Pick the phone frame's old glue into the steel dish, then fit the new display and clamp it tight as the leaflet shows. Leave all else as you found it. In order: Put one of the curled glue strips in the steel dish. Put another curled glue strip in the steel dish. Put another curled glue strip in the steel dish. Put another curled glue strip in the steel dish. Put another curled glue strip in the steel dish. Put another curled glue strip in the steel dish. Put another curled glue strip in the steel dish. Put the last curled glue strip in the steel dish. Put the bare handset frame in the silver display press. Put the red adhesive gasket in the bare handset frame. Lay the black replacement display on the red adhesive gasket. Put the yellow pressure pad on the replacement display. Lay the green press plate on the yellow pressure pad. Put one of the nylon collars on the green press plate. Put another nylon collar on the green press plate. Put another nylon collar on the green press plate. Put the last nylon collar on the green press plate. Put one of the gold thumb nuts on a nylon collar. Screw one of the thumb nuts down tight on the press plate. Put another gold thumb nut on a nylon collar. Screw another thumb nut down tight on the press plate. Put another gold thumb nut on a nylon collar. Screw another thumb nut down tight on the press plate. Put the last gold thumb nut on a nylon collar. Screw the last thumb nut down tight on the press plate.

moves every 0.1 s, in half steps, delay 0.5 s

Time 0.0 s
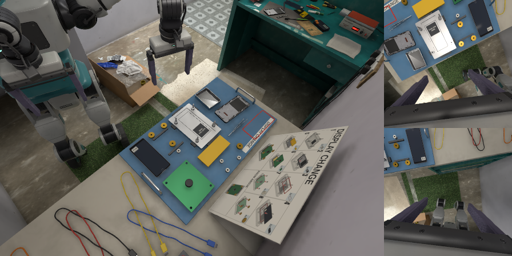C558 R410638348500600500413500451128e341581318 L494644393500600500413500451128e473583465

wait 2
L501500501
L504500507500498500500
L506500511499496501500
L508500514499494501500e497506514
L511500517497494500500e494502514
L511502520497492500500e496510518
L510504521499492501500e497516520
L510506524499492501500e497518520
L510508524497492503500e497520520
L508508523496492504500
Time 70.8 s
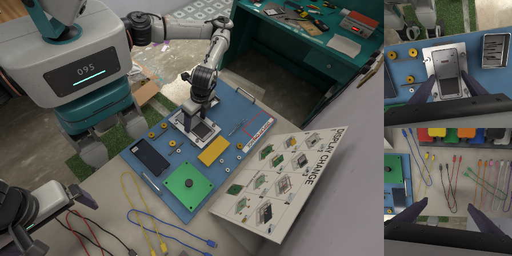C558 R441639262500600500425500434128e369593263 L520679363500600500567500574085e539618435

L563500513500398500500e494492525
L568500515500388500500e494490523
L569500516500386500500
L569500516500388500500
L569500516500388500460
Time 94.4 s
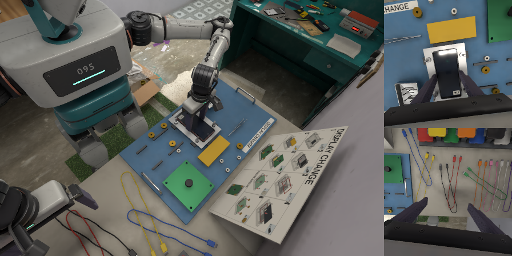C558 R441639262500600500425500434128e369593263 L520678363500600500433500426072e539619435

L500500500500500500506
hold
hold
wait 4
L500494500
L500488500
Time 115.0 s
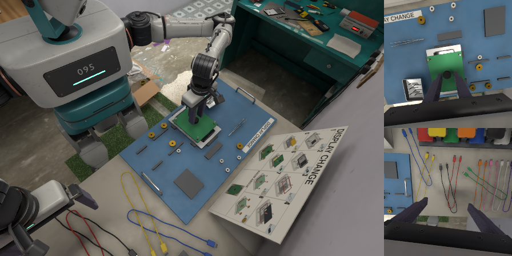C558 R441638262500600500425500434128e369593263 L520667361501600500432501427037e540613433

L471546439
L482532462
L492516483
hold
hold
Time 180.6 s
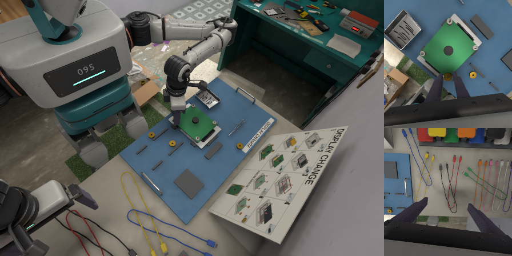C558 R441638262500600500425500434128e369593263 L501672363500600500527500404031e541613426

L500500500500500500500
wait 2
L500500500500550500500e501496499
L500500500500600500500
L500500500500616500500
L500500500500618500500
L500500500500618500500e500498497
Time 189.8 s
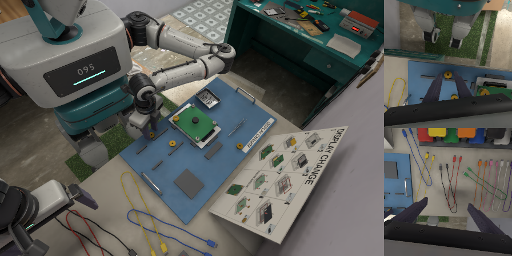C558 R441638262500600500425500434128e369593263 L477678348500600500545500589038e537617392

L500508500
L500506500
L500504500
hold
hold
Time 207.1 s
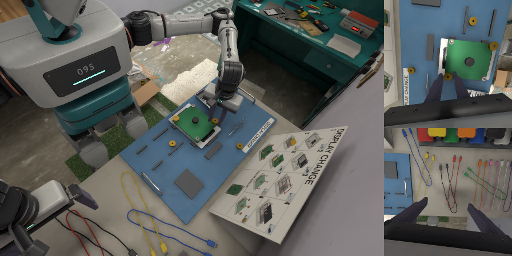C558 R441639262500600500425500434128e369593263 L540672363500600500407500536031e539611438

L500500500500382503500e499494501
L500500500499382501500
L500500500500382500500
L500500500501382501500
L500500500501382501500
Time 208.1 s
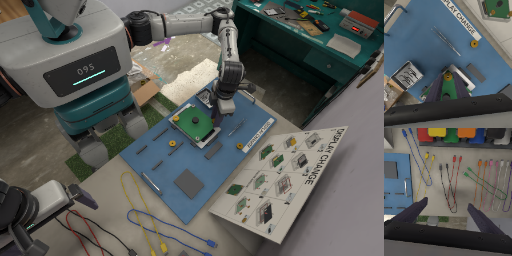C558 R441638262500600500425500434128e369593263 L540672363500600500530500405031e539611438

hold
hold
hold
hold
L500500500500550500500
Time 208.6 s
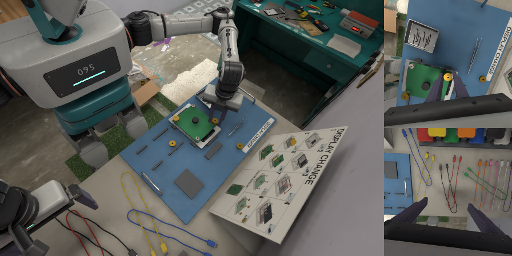C558 R441638262500600500425500434128e369593263 L540672363500600500596500471025e539611438

L500500500500600500500
L500500500500618500500e500498500
L500500500500618500500
L500500500500618500500
L500500500499618499500
L500500500499618499500e499498501
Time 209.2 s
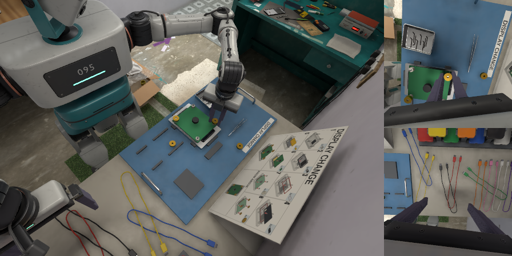C558 R441638262500600500425500434128e369593263 L540672363500600500586500449025e539611438

L500500500500618500500
L500500500500618500500
L500500500500618500500
L500500500500620500500e499496504
L500500500499620499500
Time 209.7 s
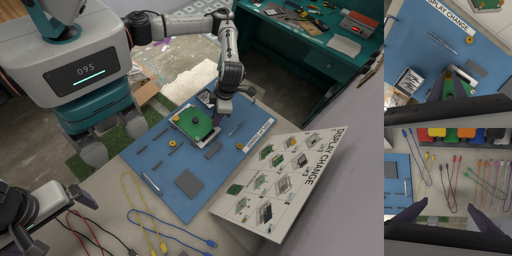C558 R441639262500600500425500434128e369593263 L540672363500600500491500400025e539611438

L500500500499618499500
L500500500500618500500
L501500501500618500500
L501500501500618500500e499498501
L501500501500618500500
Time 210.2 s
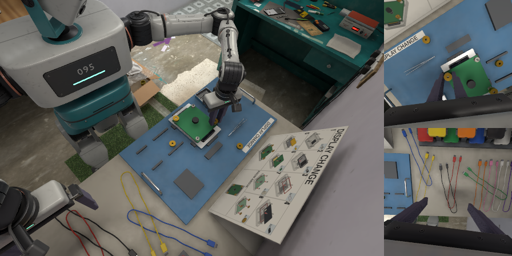C558 R441639262500600500425500434128e369593263 L540672363500600500406500465025e539611437

L500500500499618499500
L500500500499618499500
L501500501499618499500e497494500
L501500501499618499500
L501500501499618499500
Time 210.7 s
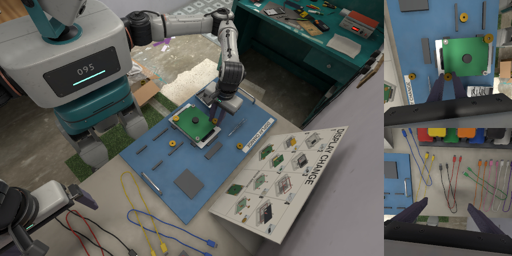C558 R441639262500600500425500434128e369593263 L540672363499600500428500569025e539612438

L500500500499618499500
L500500500499618499500
L500500500500618500500
L500500500500610500510e500496500
L500500500500570500506
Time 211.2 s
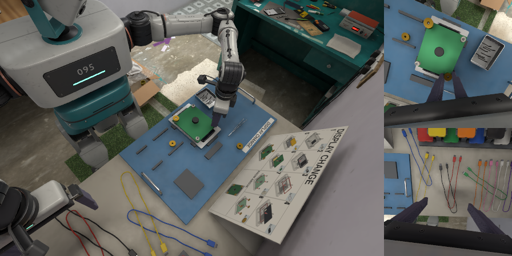C558 R441639261500600500425500434128e369593263 L540672363500600500531500595025e539611438

L500500500500526500500
hold
hold
hold
hold
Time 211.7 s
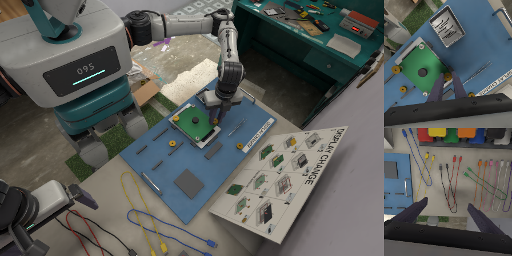C558 R441638262500600500425500434128e369593263 L540672363500600500598500521025e539612438

hold
hold
L500500500500450500500
L500500500500400500500
L500500500500384500500
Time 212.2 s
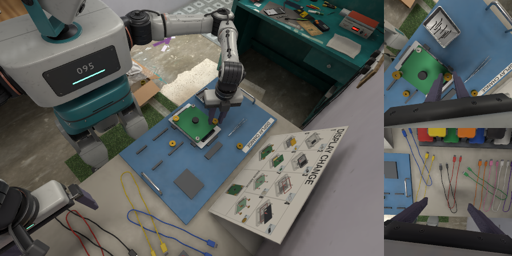C558 R441639262500600500425500434128e369593263 L540672363500600500599500516031e539612438

Re501500501 L500500500500382500500e499494501
L500498500500382500500
L500498500500382500500
L500500500501382501500
L500502500500382503500
L500500500500382500500e497494503
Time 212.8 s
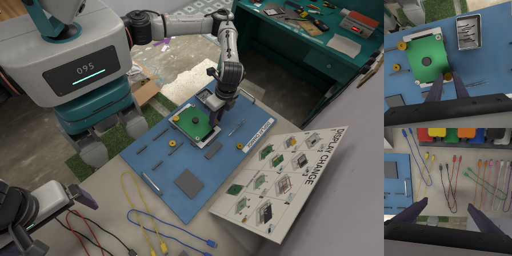C558 R441638262500600500425500434128e369593263 L540672363500600500565500576031e539612438

L500500500500382500500
L500500500500382500500
L501500501501382501500
L500500500501382501500
L500500500500382500500e499494499
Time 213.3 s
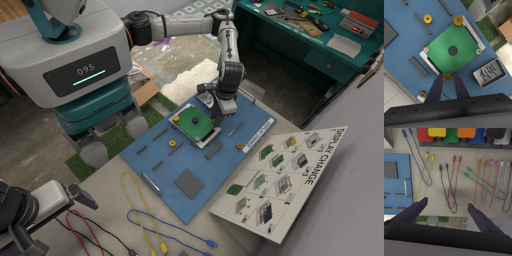C558 R441638262500600500425500434128e369593263 L540672363499600500460500592031e539612438

L500500500500382500500
L500500500501382501500
L500500500501382501500
L500500500500382500500
L500500500500382500500e499496501
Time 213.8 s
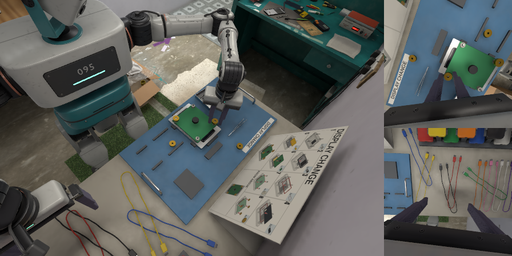C558 R441638262500600500425500434128e369593263 L540672363500600500400500504031e539612438

L500500500500380500500
L500500500500382500500
L499500501499382501500
L500500500499382501500e499496501
L500500500501382501500
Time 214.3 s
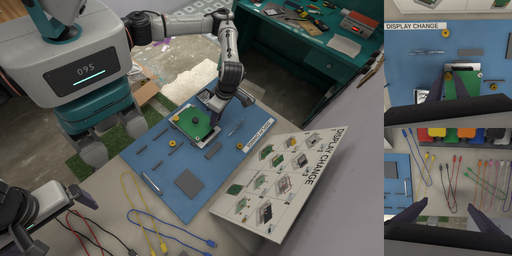C558 R441639262500600500425500434128e369593263 L540672363500600500453500412031e539612438

L500500500501382501500
L500500500500390500484
L500500500500430500500
hold
L500500500500496500500
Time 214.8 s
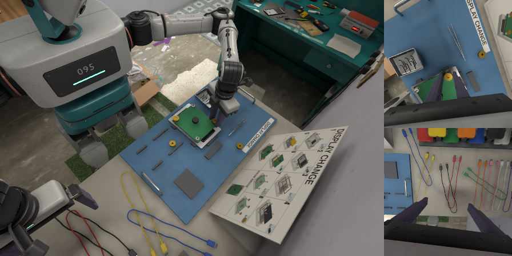C558 R441638262500600500425500434128e369593263 L540672363500600500560500420031e539611438

hold
hold
hold
hold
L500500500500550500500e499492501
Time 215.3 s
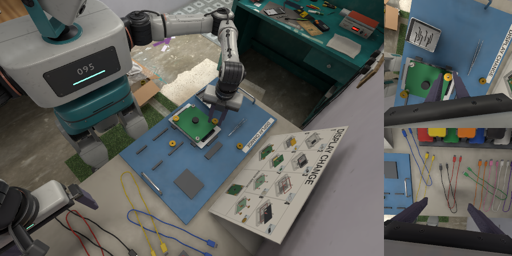C558 R441639262500600500425500434128e369593263 L540672363499600500596501472026e539611438

L500500500499600499500
L500500500499618499500
L500500500500618500500
L500500500500618500500
L500500500500618500500e500498500
L500500500500618500500
L500500500499618499500
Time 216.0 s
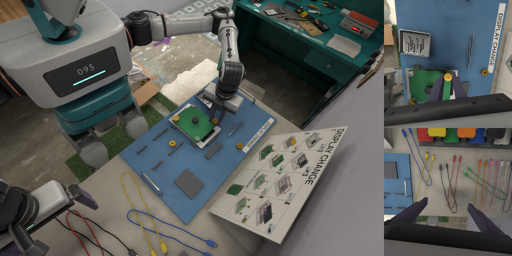C558 R441639262500600500425500434128e369593263 L540672363500600500580500440024e539611438

L500500500499618499500
L499500501500618500500e499498501
L499500501500618500500
L499500501500618500500
L499500501500618500500
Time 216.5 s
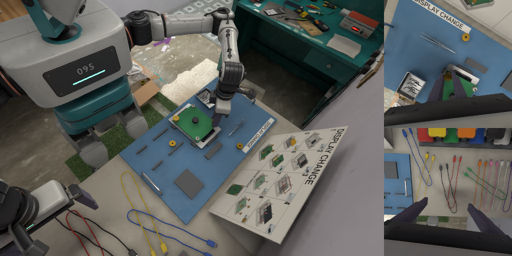C558 R441638262500600500425500434128e369592263 L540672363499600500480500402024e539611437

Re501500501 L501500501500618500500e500496500
L501500501500620500500
L501500501499620499500
L501500501500618497500
L501500501500618497500
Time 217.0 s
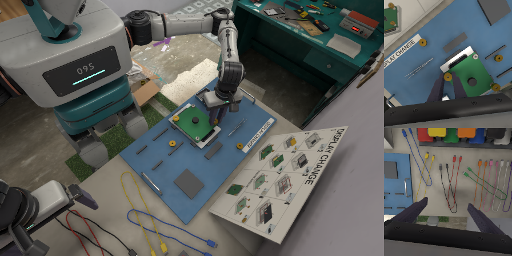C558 R441639262500600500425500434128e369592263 L540672363500600500403500475024e539612438

L501500501499618499500e497496500
L501500501500618500500
L501500501499618499500
L501500501499618499500
L500500500500618500500e500500500
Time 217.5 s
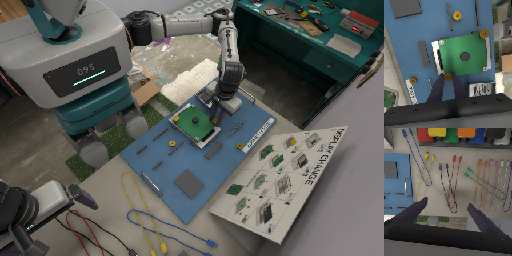C558 R441639262500600500425500434128e369592264 L540672363499600500436500577024e539612438

L500500500500618500500
L500500500500618500500
L500500500499610499510e497498500
L500500500499570499507
L500500500500526500500
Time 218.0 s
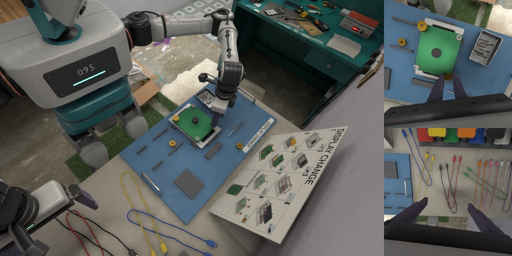C558 R441639262500600500425500434128e369593264 L540672363500600500542500591024e539612438

hold
hold
hold
hold
hold
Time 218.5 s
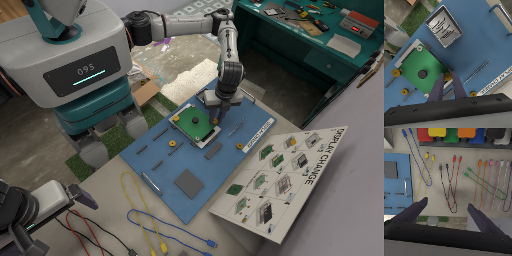C558 R441638262500600500425500434128e369592264 L540672363500600500598500517024e539612438

L500500500500454500500
L500500500500406500500
L500500500500390500500
Re500502500 L500500500500390500500e500494500
L500500500501390501500
L500498500500388500500
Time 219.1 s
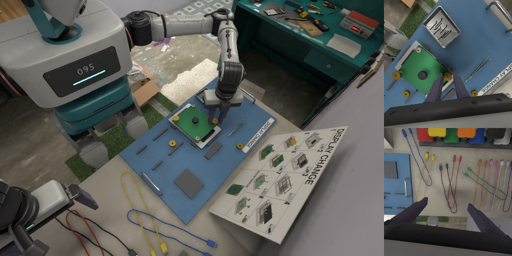C558 R441639262500600500425500434128e369592264 L540672363500600500598500520031e539612438

L500500500500388500500
L501500501500390500500
L500500500501390501500e499494501
L500500500501390501500
L500500500500390500500
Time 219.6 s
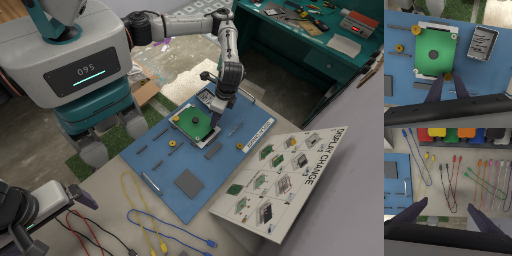C558 R441639262500600500425500434128e369593264 L540672363499600500533500594031e539612438

L500500500500388500500
L500500500500388500500
L500500500501390501500e499494501
L500500500501390501500
L500500500500390500500
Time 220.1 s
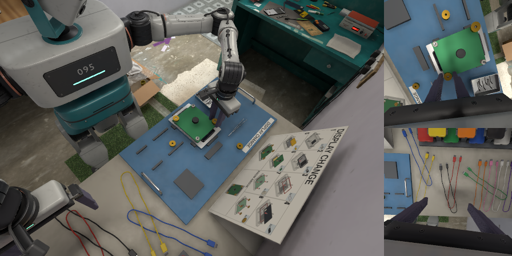C558 R441638262500600500425500434128e369592264 L540672363500600500434500575031e539611438

L500502500500390500500
L500500500500388500500
L500498500501388501500e500498500
L500500500500390503500
L500500500500390500500
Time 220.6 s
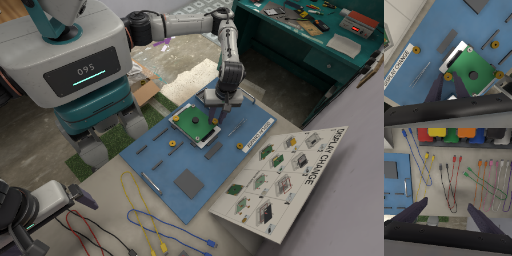C558 R441639262500600500425500434128e369592264 L540672363500600500402500480031e539611438

L500500500500390500500e499496501
L499500499500390500500
L500500500500390500500
L500500500500390500500
L500500500500396500484
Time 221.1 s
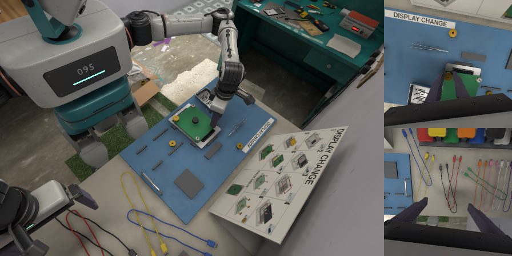C558 R441638262500600500425500434128e369592264 L540672363499600500469500405031e539611438

L500500500500434500500e499494504
L500500500499476501500
hold
hold
hold
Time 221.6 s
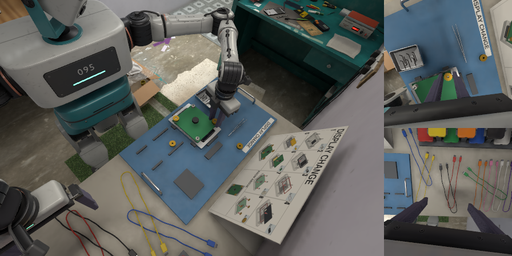C558 R441638262500600500425500434128e369593264 L540672363500600500567500425031e539611438

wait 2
L500500500500546500500
L500500500501592499500
L500500500501608499500
L500500500500610500500
L500500500500610500500e500496497
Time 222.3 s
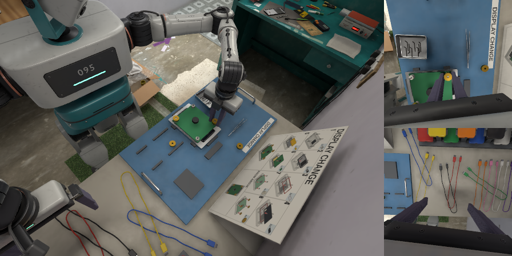C558 R441638262500600500425500434128e369593264 L540672363500600499580500440024e539611438

L500500500500610500500
L500500500500610500500
L500500500500608500500
L500500500499608499500
L500500500499610499500e499498501
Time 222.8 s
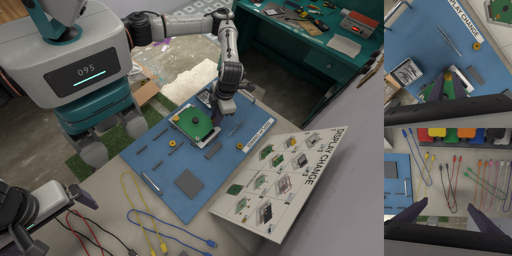C558 R441639262500600500425500434128e369593264 L540672363500600500517500401024e539612438

L500500500500610500500
L500500500500610500500
L500500500500610500500
L500500500499608499500e499496501
Re501506499 L500500500499608499500
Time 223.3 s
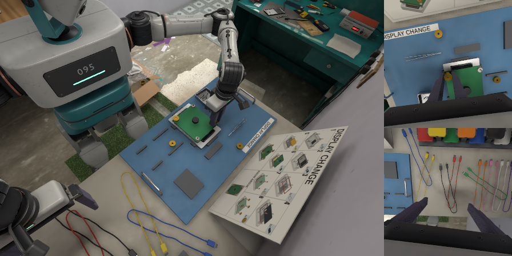C558 R441639262500600500425500434128e369592264 L540672363500600500424500435024e539612438

L500500500499610499500
L500500500499610499500
L500500500499610499500e499496501
L500500500499610499500
L500500500499610499500
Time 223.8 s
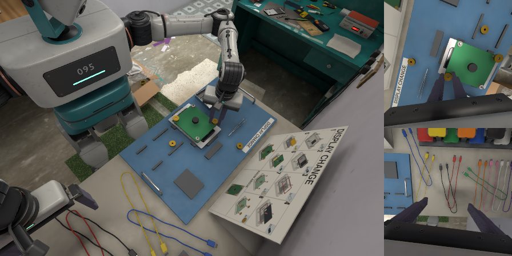C558 R441638262500600500425500434128e369592263 L540672363499600500406499533023e539612438

L500500500499610499500
L500500500499610499500
Re501500501 L500500500500610500500e500496503
L500500500500612500500
L500500500500612500500
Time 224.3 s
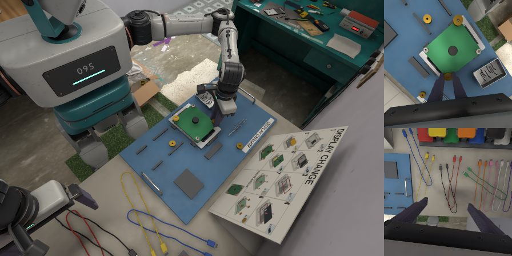C558 R441638262500600500425500434128e369593263 L540672363499600500481500598023e539612437

L500500500500604500505
L500500500500566500500
hold
L500500500500506500500
hold
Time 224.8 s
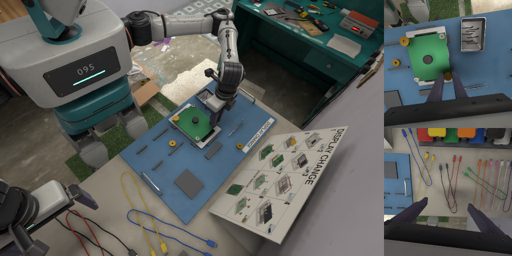C558 R441639262500600500425500434128e369593263 L540672363500600500574500567026e539612438

hold
hold
hold
L500486500500500500507
L500470500500498500500
